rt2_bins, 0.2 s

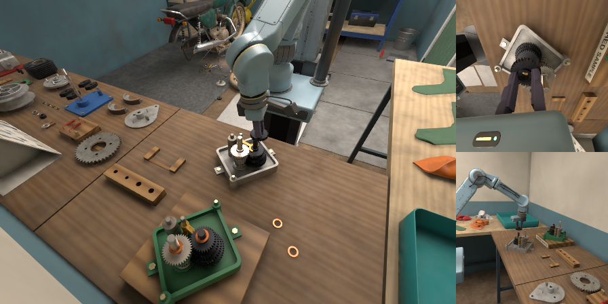R 588 125 158, -3 18 -98, 99 17 0, 22. Base. Camera 1006 273 538, -60 -35 -72, -48 88 -3

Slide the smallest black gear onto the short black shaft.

0 125 121 119 128 128 128 253 128 128 128
